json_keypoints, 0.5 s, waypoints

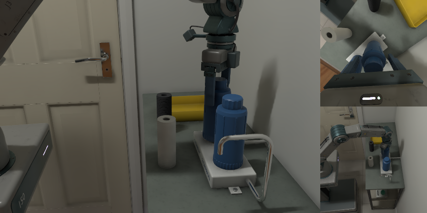R 625 92 1019, 0 -1 -100, 65 76 -1, 86. Base. Camera 393 -563 1260, 12 92 -37, 99 -13 -2
{"arm": {"points": [624.7, 93.1, 1138.8, 590.0, 51.5, 1019.3, 659.0, 132.5, 1018.4]}, "base": [0.0, 0.0, 0.000]}

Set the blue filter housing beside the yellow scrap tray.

{"arm": {"points": [626.0, 93.6, 1138.6, 573.2, 104.3, 1018.9, 676.8, 80.0, 1018.3]}, "base": [-0.2, 0.0, 0.000]}
